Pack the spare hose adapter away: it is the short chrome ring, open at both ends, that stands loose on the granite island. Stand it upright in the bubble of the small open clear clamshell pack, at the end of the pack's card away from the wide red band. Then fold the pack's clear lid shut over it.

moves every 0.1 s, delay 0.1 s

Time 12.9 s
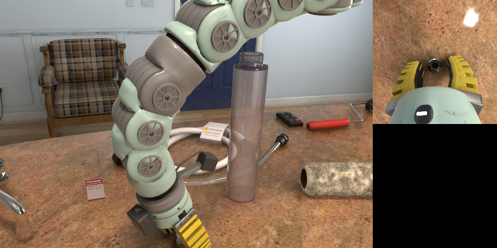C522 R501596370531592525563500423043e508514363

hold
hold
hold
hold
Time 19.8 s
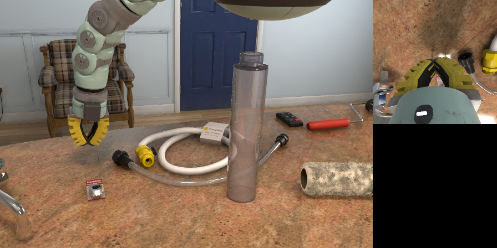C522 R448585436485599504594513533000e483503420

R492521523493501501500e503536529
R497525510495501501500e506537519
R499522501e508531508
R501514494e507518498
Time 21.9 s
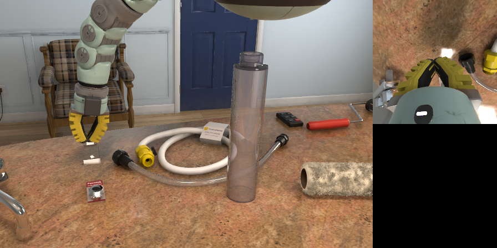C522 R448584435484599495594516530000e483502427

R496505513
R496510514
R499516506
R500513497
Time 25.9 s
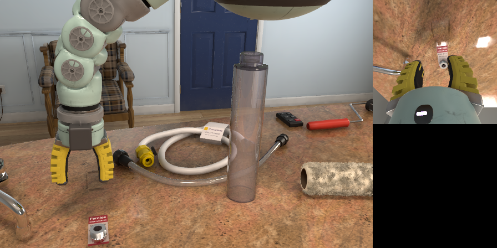C522 R460579382496600499597504524047e493497386

R514517475500502497500
R510516488
R507512495
R503506499
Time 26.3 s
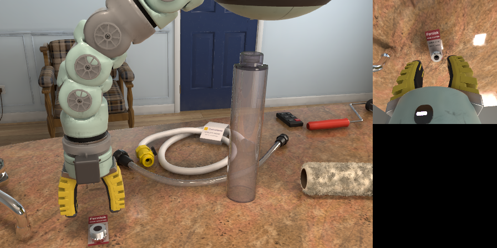C522 R466586373500600500598500521047e494503378

hold
hold
hold
R498498506496499499507
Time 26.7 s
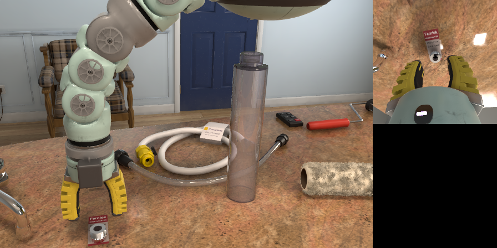C522 R466587373500600500598500521047e494504378

R496497514492499498500
R493497524487500497500e487496536
R493498527484500497500e487501542
R493500531483499496500
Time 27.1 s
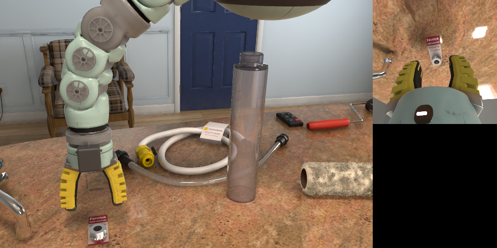C522 R465585380503599486598500522055e491502386

R493501530483499496500
R492503530483500496500
R492504529484500496500
R494506525485499496500
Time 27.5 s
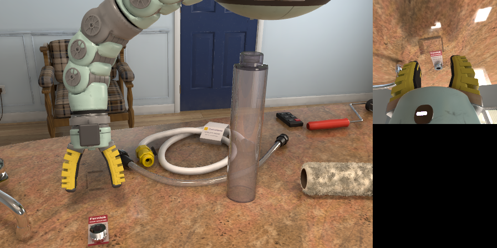C522 R462586392509592463597500522055e486507404

R496506520487499497500
R498506515492500498500
R498505510
R498502504499500500500
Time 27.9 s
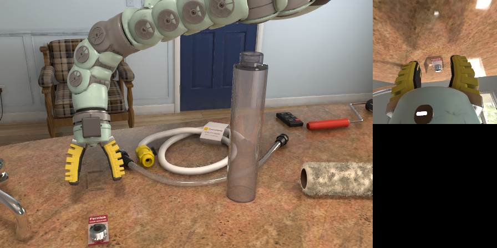C522 R460589400512586450597500523055e486519418

hold
hold
R499500501
hold
hold
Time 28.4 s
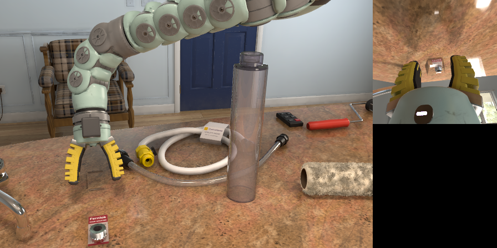C522 R460589401512585449597500523055e486521420

hold
Re496494500
Re491488502
Re490486504
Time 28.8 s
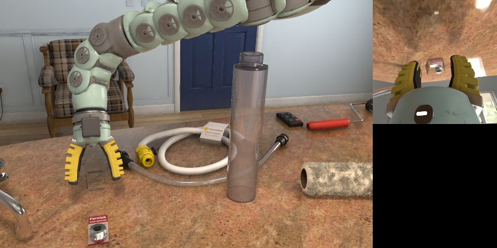C522 R460589401512585449597500523055e486520420

Re491489505
R501500501e493492506
Re495492506
Re495494507
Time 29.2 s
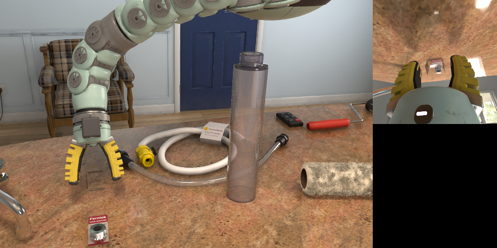C522 R460589401512585449597500523055e482515422

hold
hold
R500500500
hold
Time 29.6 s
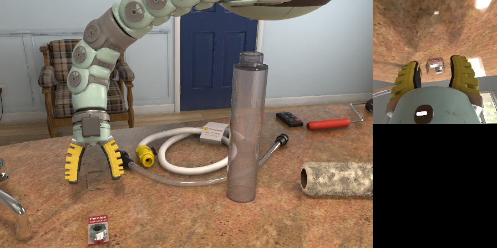C522 R460589401512585449597500523055e481514424

hold
R500503501500500500474
R500506502
R500505502
hold
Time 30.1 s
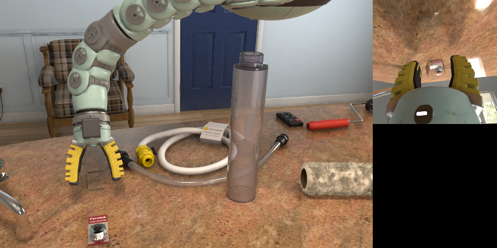C522 R460590401512585449597500523055e481515424

hold
hold
hold
hold
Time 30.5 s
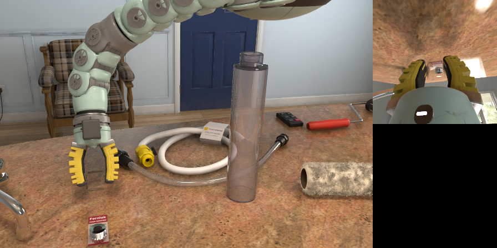C522 R460591401512585449597500523033e482516424

R500498499502500501500
R499496499505500501497
R497494499509500502497
R497493501511500503497
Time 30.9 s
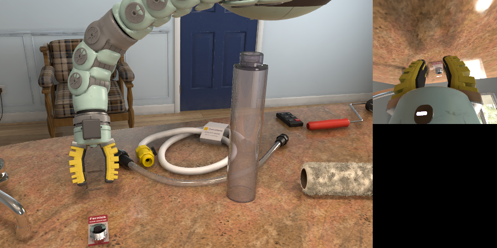C522 R459590401511587452597500523033e481513423

R494492502514499504500
R493493504515499504500
R493493504516499503500
R492494507516500504500
